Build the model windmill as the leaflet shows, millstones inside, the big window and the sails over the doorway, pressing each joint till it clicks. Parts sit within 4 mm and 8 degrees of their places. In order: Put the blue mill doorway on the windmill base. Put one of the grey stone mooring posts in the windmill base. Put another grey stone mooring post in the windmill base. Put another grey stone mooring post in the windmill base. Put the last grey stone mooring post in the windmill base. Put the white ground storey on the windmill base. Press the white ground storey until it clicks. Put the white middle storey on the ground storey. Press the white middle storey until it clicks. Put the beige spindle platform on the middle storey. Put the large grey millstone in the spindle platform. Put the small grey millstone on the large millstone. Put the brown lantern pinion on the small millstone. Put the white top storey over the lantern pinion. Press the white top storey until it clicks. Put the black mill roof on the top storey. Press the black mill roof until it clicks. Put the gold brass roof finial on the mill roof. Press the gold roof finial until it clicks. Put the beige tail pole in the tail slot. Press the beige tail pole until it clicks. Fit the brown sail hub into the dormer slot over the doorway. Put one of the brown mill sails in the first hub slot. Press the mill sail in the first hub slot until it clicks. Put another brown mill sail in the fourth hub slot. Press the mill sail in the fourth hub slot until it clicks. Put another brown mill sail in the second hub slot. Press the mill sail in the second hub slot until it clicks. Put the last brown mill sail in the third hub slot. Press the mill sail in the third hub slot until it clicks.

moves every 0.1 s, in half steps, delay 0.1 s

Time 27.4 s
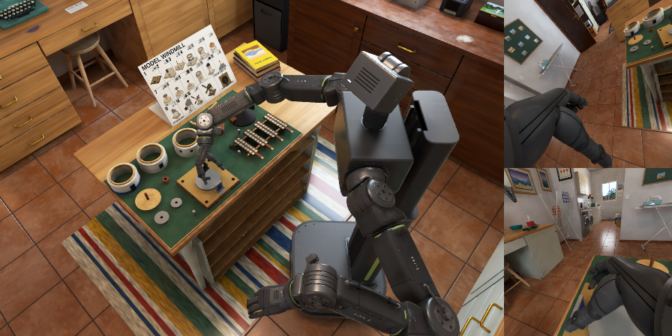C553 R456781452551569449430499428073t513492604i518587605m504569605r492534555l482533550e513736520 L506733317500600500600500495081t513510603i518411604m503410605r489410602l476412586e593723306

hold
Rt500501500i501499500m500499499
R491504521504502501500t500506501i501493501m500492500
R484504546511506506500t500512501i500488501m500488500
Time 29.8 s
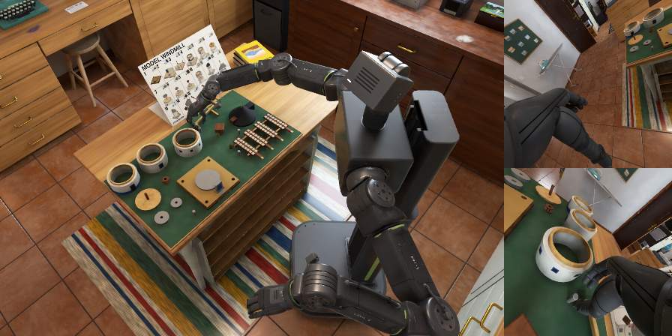C553 R432793531500600499404500471026t513520604i520559605m505559605r492534556l482533550e522727536 L506733317500600500600500495081t513510603i518411604m503410605r489410602l476412586e593723306

hold
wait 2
R493522505
R493538505t500501500i500498500m500498500
R495546503t500504500i500496500m500495500
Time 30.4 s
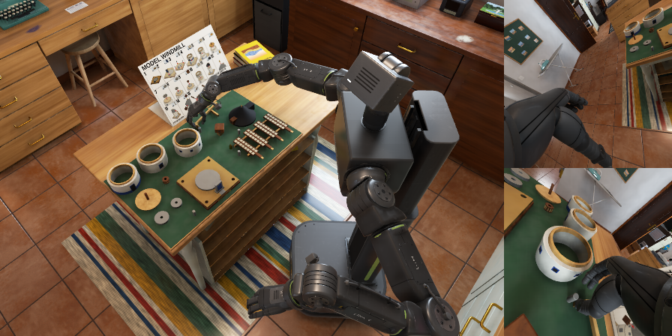C553 R432794531500600500404500471026t513520604i520559605m505559605r492534556l482533550e522728536 L506733317500600500600500495081t513510603i518411604m503410605r489410602l476412586e593723306

R495544503503500500500i500496500
R495532503i500496500m500495500
Rt500503500i500496500m500495500
R493510505i500496500m500495500
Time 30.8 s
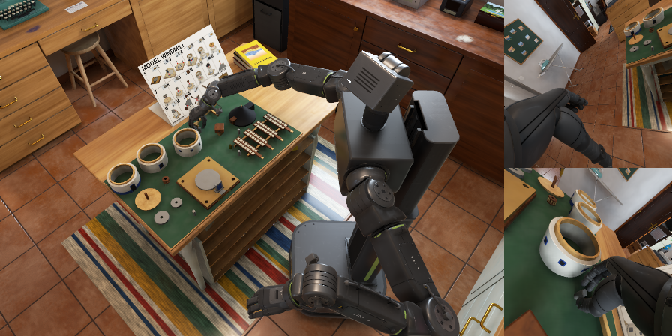C553 R433800531500600501404500471018t513524604i520555605m505554605r492534556l482533550e521731534 L506733317500600500600500495081t513510603i518411604m503410605r489410602l476412586e593723306

Rt500503500i500495500m500495500
Rt500503500i500495500m500495500
Rt500503500i500495500m500495500
Rt500503500i500495500m500495500
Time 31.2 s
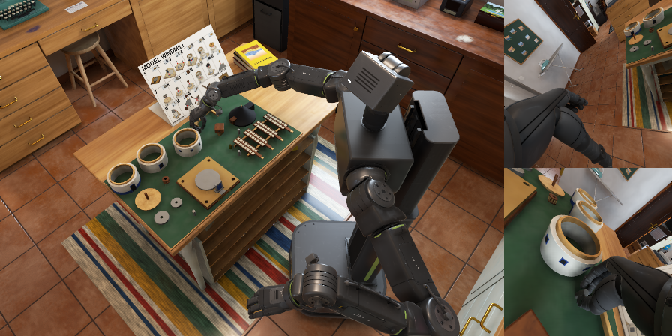C553 R433801531500600501404500471009t513527604i520549605m505548605r492534556l482533550e521732533 L506733317500600500600500495081t513510603i518411604m503410605r489410602l476412586e593723306

Rt500499500i500495500m500500499
Rt500502500i500499500m500498499
Rt500507498i499498499m500496498r500500499l500500499
Ri499500499m500497499r500500497l501500498
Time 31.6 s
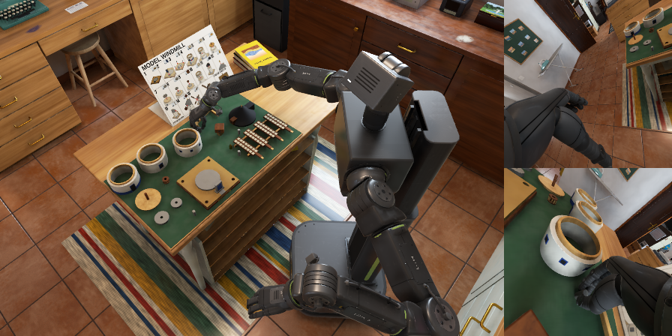C553 R433801531500600501404500471007t513526605i520545606m505546605r492534556l482533550e521732533 L506733317500600500600500495081t513510603i518411604m503410605r489410602l476412586e593723306

Ri499498499m500496499
R493492505i500497499l501500498
R495466503r500500498l500500498
R492436494498502496500
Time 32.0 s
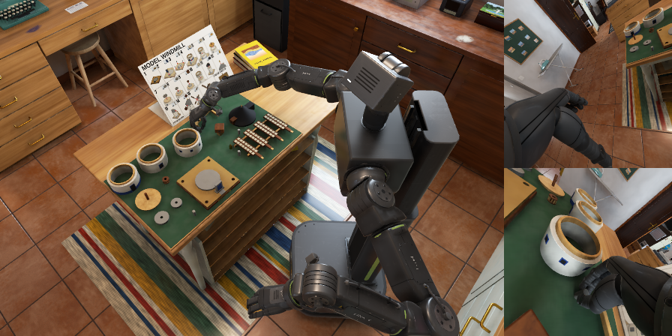C553 R433800531500600501404500471005t513528604i520546606m506546606r492534553l483533548e521731534 L506733317500600500600500495081t513510603i518411604m503410605r489410602l476412586e593723306

R487414474496506492500e501428521
R482412445496508489500t500507499i499497499m499495498r500501498l500501499e487426507
R476422417497508488500t500507498e477430490
R474442395497506490500t500508498l500501499e470442476
